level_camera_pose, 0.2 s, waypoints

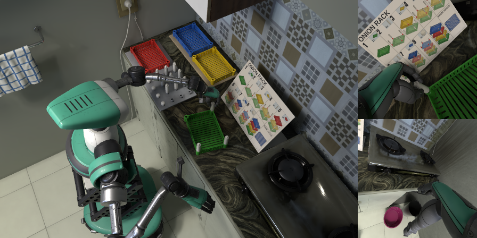R 59 1296 439, 0 100 1, 98 0 -20, 96, tips 15 -12 123, 21 106 124, 4 106 125, -13 107 122, -28 104 102. L 170 1490 1060, 3 100 -3, -98 3 -21, 12, tips 15 -33 124, 24 -60 126, 6 -62 125, -10 -42 56, -22 -42 51. Base. Camera 2438, -1 84 54, 100 1 0
R515824360500600501598500480096t500500500i500500500m500500500r500500500l500500500 L543872515503600497402503479012t500500500i500500500m500500500r500500500l500500500 B500500500

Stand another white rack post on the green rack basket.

R515824360500600500598500480096 L543875515503600497402503479000t502483495i498508497m500507497l501501501
